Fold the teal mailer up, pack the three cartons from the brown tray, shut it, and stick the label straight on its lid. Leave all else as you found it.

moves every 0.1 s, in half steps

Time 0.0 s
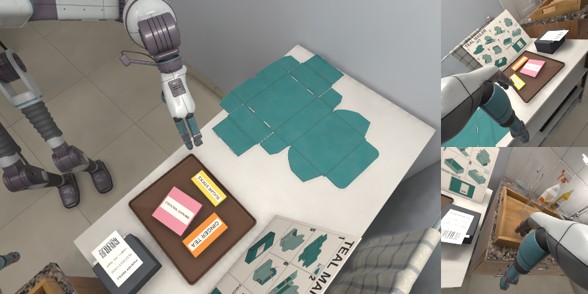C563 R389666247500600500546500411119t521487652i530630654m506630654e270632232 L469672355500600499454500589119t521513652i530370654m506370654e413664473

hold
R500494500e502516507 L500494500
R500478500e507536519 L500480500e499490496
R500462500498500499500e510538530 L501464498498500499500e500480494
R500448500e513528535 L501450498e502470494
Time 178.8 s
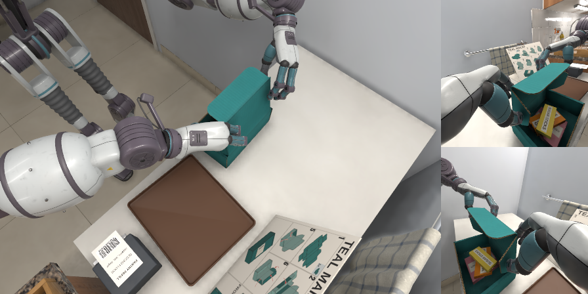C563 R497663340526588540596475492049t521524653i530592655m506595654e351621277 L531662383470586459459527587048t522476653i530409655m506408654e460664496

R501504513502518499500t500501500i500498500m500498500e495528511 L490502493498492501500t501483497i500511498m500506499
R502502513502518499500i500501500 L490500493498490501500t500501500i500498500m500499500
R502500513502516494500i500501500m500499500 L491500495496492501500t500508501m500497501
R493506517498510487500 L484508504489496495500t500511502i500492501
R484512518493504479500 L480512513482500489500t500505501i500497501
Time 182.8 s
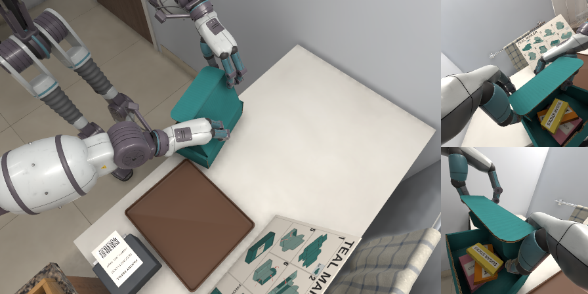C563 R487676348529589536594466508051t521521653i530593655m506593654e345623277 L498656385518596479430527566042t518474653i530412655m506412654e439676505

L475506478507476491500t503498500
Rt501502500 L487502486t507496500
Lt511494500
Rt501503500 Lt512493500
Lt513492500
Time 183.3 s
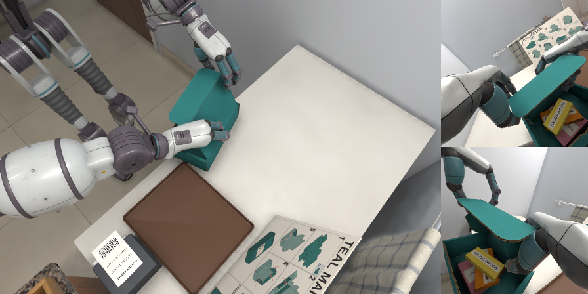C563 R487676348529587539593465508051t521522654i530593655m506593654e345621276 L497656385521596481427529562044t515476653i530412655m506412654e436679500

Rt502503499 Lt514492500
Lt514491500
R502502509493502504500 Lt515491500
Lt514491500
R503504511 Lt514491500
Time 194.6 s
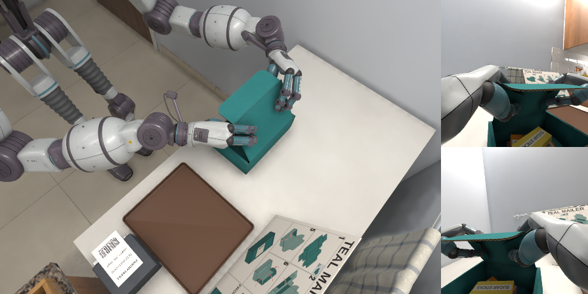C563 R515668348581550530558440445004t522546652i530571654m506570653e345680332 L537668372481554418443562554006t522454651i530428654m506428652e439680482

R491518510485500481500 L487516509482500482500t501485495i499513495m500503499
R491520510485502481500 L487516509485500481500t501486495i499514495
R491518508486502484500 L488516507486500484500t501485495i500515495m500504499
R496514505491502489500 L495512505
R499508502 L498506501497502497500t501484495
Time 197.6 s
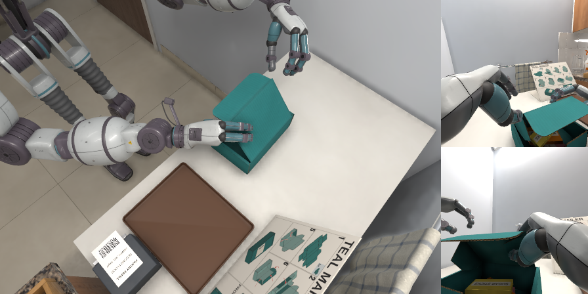C563 R513671350587542525549427453004t521546652i530571654m505570653e341687348 L539649391488576436438545564040t522472653i530412655m506411655e448670505

L492486479537494502500
L492488477536494504500
L487490473534494504500
L483496472537494502500
L476500468537494502500
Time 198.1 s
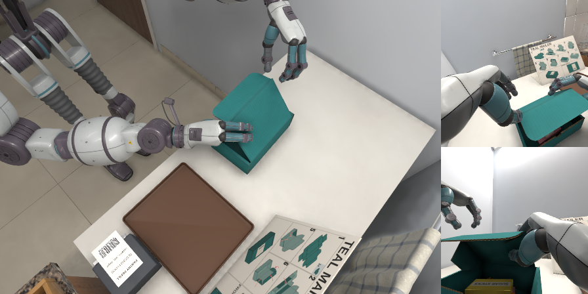C563 R513671350587542525549427453004t521546652i530571654m505570653e341687347 L535648385488592463433520571040t522472653i530412655m506411655e462660503

L472504467537492502500
L467508463536492504500
L465506463536494504500
L467508462536494504500
L467510463537494502500
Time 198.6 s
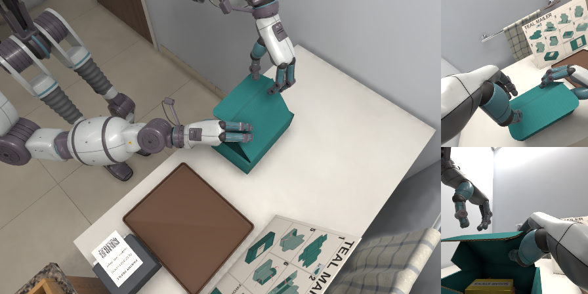C563 R513671350587542525549427453004t521546652i530571654m505570653e341687348 L526651377486599494427494569040t522472653i530412655m506411655e472653491

L467510463537494502500
L469508464532496503500
L482506476522498502500
L492502491
hold
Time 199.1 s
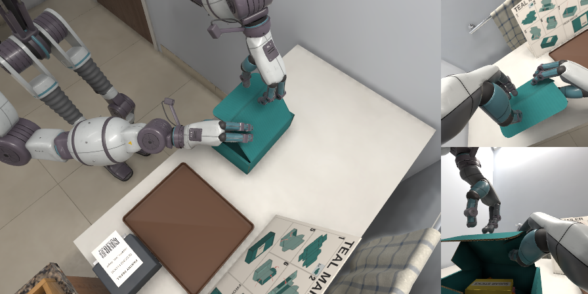C563 R513671350587542525549427453004t521546652i530571654m506570653e341687347 L521652373485598513426480564040t522472653i530412655m506411655e478648478

hold
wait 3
L502500499
hold
hold
hold
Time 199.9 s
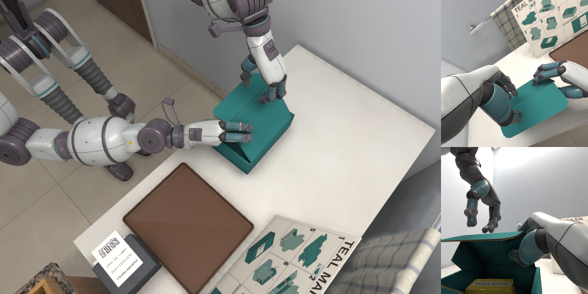C563 R513671350587542525549427453004t521546652i530571654m506570653e341687347 L521652373485598513426480564040t522472653i530412655m506411655e478648477

L498512499497498497500
L496522501494498492500
L493526502491498489500
L493522502489498488500
L493518504485498485500
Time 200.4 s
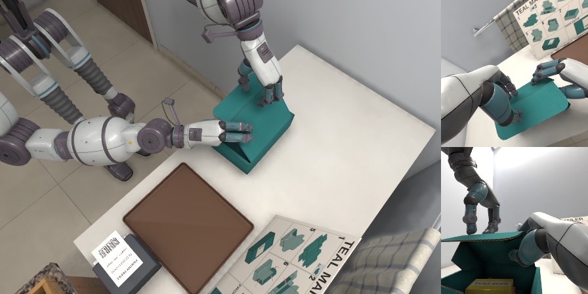C563 R513671350587542525549427453004t521546652i530571654m506570653e341687347 L520656372492599507424489564040t522472653i530412655m506411655e474652482

L492512506483500479500
L490510507482500476500
L491510508481500478500
L495510505487500486500
Lt499500501
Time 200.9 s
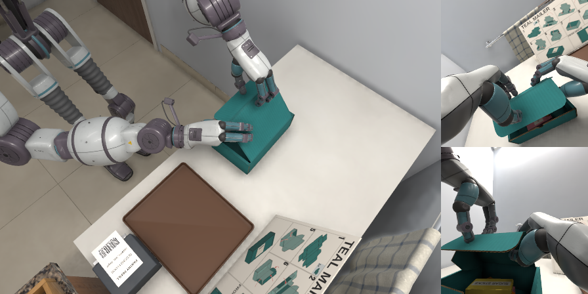C563 R513671350587542525549427453004t521546652i530571654m506570653e341687347 L519659373509599493424512564040t522472653i530412655m506411655e466658494

hold
hold
hold
hold
L501502502
hold
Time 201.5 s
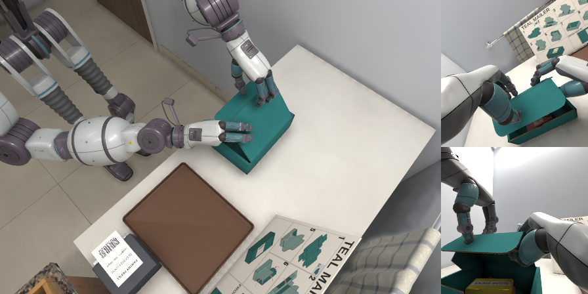C563 R513671350587542525549427453004t521546652i530570654m506570653e341687347 L519659373509599492424512564040t521472654i530412655m506411655e466659494

Lt500501499
hold
hold
hold
Rt501515495i499489496m501490494
R498504499501500502500t500507498i500495498m501495497 L499502502497500497500t500499500
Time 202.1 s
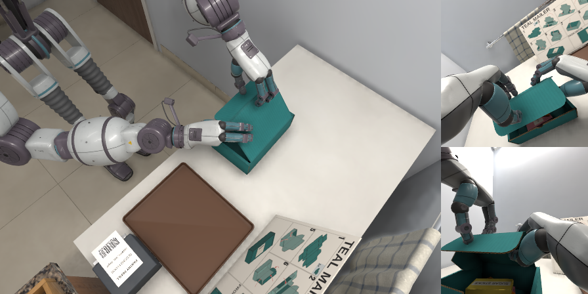C563 R513671350587542525549427453004t521546652i530571654m506570653e341687347 L519659374510599492424512564041t521473653i530412655m506411655e466659494

R496504501501498504500t500499500i501500500m499500500 L498502501493500494500
R494502500503496505500i500501500m499500500 L495504503492500491500
R494500500503496505500t500499500m500500499 L497504503493500490500
R492500500503498505500t500499500m501500500 L497506503495500490500
R494500500503498505500t500499500i500501500m500501500 L498504501492500491500
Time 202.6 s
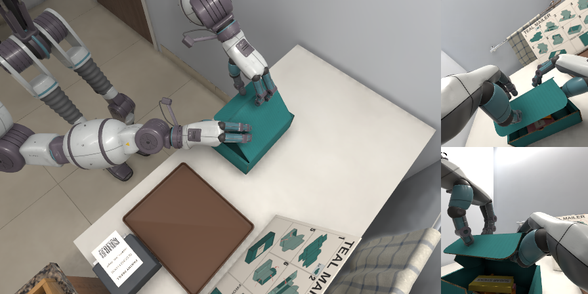C563 R512671350585545528553430453009t521544653i530573654m505573653e340685341 L518660374517598486425522562040t521472653i530412655m506411655e462661499

R494498500503496505500t500495500i500505500m500504500 L495506503492500491500t500500501
R492498500t501497500i500502500m500502500 L497508503494500492500
R485496494501496502500t501495500i500505500m500505500e487486467 L498506501495500495500
R481496486t501492500i500508499m501508500e481484465 L498504501497500497500
R477494477t501488500i500512499m501512500e478486469 L500500500t501501500
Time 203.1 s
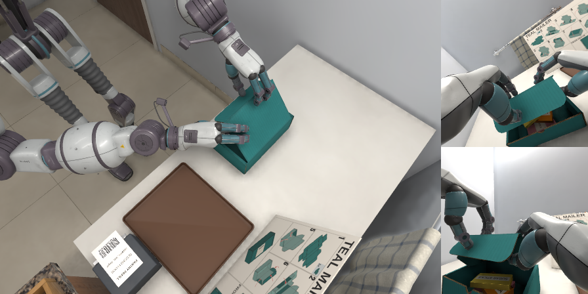C563 R509670349583547531556432453025t521535653i530580654m506580654e337682333 L518660374522596481426529561040t521472654i530412655m506411655e459663503

R476498476t501487499i500509500m500509500e474490476
R472496473t501490500i500504501m500504501e472490475
R471492471t500498500e470488473
R470492466t499503500e470484468 Lm500501500
R473490463498498499500t499504500i500498500m500498500
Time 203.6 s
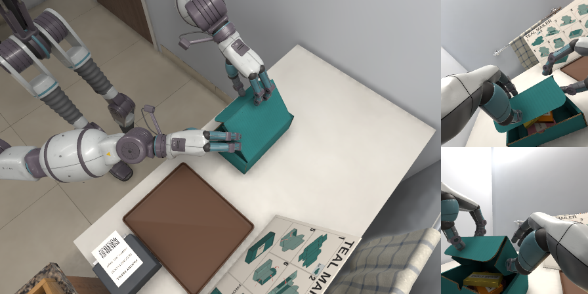C563 R501669341583547531556432453044t522524653i530589655m506589655e330679326 L518661375522596481426529561041t522473654i530412655m506411655e458663503

R493482460494492500500t500505501i500495500m500495500 Lt500500499
R515478461489486501500i500495500m500494500 Lm500501499
R540474464487482502500t500504500i500495500m500494500
R551478467484478504500t500506500i500495500m500494500
R556484472480474503500t500506500i500495500m500494500
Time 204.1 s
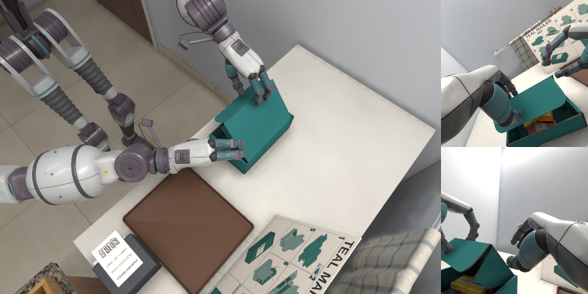C563 R506663333578551536562429467030t522531653i530582655m506581655e336662304 L518661374522596481426529561041t521473653i530412655m506412654e458663503

R555498476479472502500t500505500i500494500m500494500 Lt500496500i500503500m500501500
R553518482478470504500t500505500i500494500m500494500 Lt500495500i500504499m500502500
R549534489478470504500t500505500i500494500m500494500
R547544495478470504500t500505500i500494500m500494500 Lt500496499i500504499
R546548501478470504500t500506500i500494500m500494500 Lt500496500m500502500
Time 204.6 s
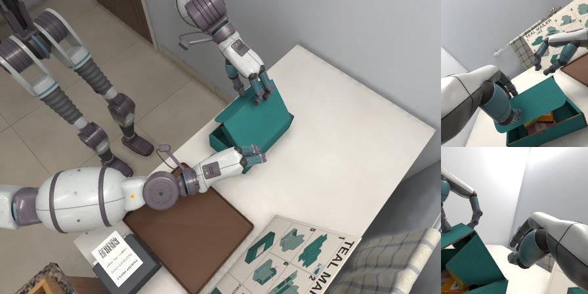C563 R519670329566561544568427499012t522539654i530572655m506571655e356639289 L518661374522596482426529561036t521470653i530414654m506413654e458663503

R546544499476470504500t500506500i500494500m500494500 Lt500498500
R544544500476470504500t500506500i500494500 Lt500499500i500502500
R539542501478470504500t499506499m500497499
R532540503478470504500t499506499 Lt500501500i500501500
R527536506476472504500t500505500
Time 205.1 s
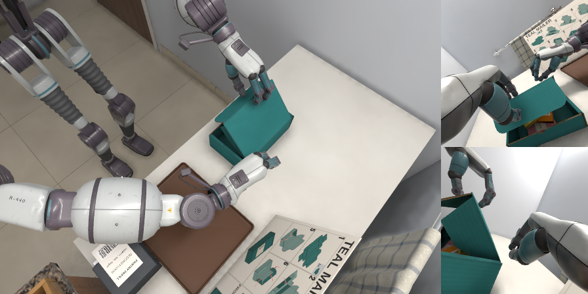C563 R529681329553571547565431532000t521548653i530565655m506565654e379628292 L518661374522596482426529561035t521469653i530415654m506413654e458663503

R523532507476472505500t501504499i500496498m500498499
R521530506476470505500t501512496i500490496m500496498
R521530506476470504500t502514495i499490496m500496498 Lt500501500
R517526505482478503500t501506498i499495498m500499500
R508512502491490504500t501501500i500498499m500501501
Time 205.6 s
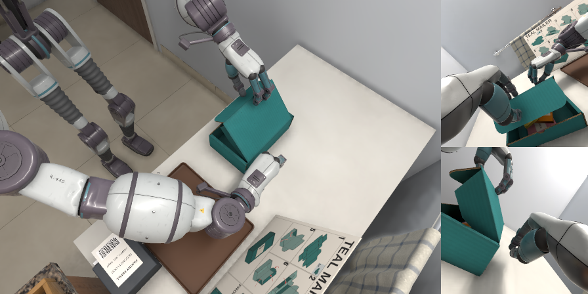C563 R534690331539581543555441559000t521551653i530564655m506562653e399621302 L518661374522596481426529561036t521470653i530415654m506414654e458663503

Rt500500499 Li499500500
R498498499i500498499
hold
hold
R496508520500502500500t501502500
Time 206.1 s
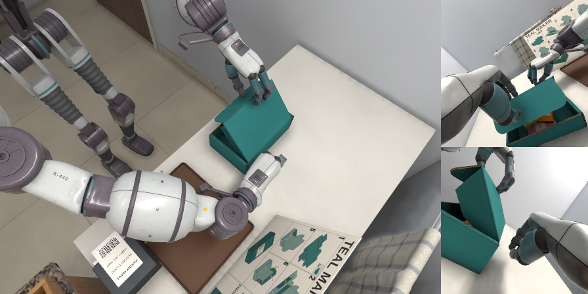C563 R534690331538582543555443561000t521549652i530564654m506563654e399621302 L518661374522596481426529561036t521471653i529415654m506414654e458663503

R489514538500504500500
R488516542500504500500
R493508533500504500500
R495506526 L500504500497502497500
R495506517i500497500 L498510499494504492500
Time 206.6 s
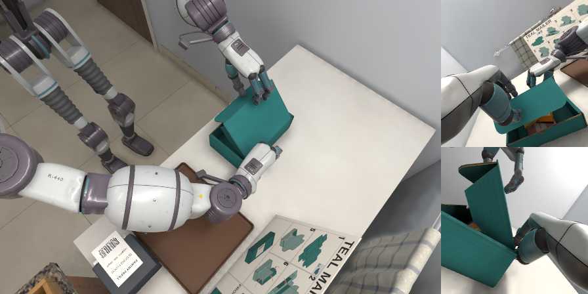C563 R532693339539582541557443559000t521550653i530565654m506563654e395622300 L518661374523595481427530561036t521471653i529415654m506414654e458663503

R497502510 L498520499491506489500t500501500i501498500m500498500
Ri500497499 L500530500487504486500i501500500m500500501
Rt502510497i499492497m500498499 L498536501485502485500i500498500m500498500
Rt503519493i499487494m500495497 L497538503486502484500t500502501
Rt503522491i499485493m500494496 L492538506483500480500
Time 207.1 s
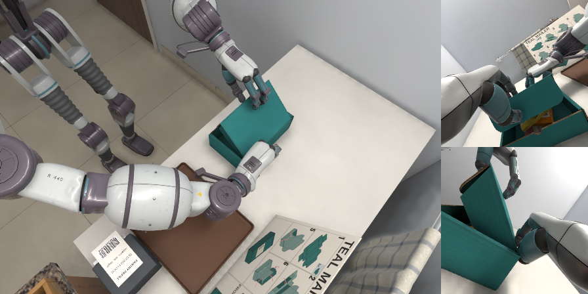C563 R532693340539582541557443559000t520551652i530563655m506562653e395623300 L518667374533590470433544560039t521472653i530413654m506412654e449668510

Rm501495497 L488540511479500477500i500499500
Rt504520492 L485540515478500475500t501500500
L486536513480500476500t501499500
L490526507486500484500
L498512501
